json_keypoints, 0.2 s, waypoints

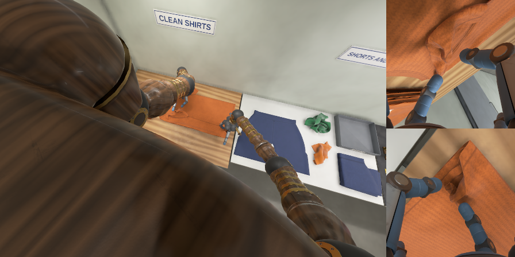R 568 27 849, 0 0 -100, -37 93 0, 45, tips 0 -32 179, 146 0 158, 0 32 179, -145 0 158. L 471 505 900, -55 -22 -81, 37 -93 0, 46, tips 0 33 179, 141 0 162, 0 -33 179, -146 0 158. Base. Head 38 70. Camera 81 35 1937, 26 20 -94, 61 -79 0
{"right": {"points": [568.5, 27.2, 968.8, 580.4, -2.8, 848.7, 556.5, 57.4, 848.8], "thumb": [0.0, -31.9, 178.6], "index": [145.6, 0.0, 157.6], "middle": [0.4, 32.4, 178.7], "ring": [-145.5, 0.0, 157.8]}, "left": {"points": [536.8, 531.8, 997.1, 483.1, 474.8, 900.4, 458.9, 536.1, 900.2], "thumb": [0.0, 32.8, 178.8], "index": [141.3, 0.0, 161.7], "middle": [0.0, -32.8, 178.7], "ring": [-146.0, 0.0, 157.6]}, "base": [0.0, 0.0, 0.000], "head": [0.656, 1.227]}

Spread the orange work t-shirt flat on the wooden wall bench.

{"right": {"points": [568.5, 27.2, 968.8, 580.5, -2.7, 848.7, 556.5, 57.6, 848.8], "index": [145.6, 0.0, 157.3], "middle": [0.4, 32.3, 178.7], "ring": [-145.8, 0.0, 157.5]}, "left": {"points": [537.4, 531.5, 997.2, 484.4, 475.5, 899.5, 460.4, 536.4, 899.6], "thumb": [0.0, 32.4, 178.8], "index": [144.7, 0.0, 158.1], "middle": [0.0, -32.9, 178.6], "ring": [-146.0, 0.0, 157.7]}}
